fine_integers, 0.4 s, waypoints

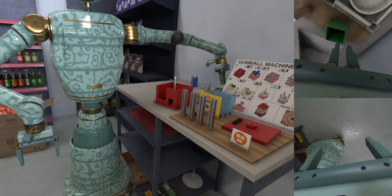R 359 -293 706, 0 0 -100, 0 -100 0, 110. L 394 757 929, 25 5 -97, -24 97 -1, 18. Base. Camera 1069 -237 1143, -82 50 -29, 52 86 3
35911,-29292,70623,-31415,0,11,11000,39395,75730,92924,-3544,28648,338,1769,0,0,0

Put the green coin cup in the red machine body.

35920,-29307,70608,-31415,0,7,11000,38442,75701,88313,-3113,28724,277,1769,8,0,0
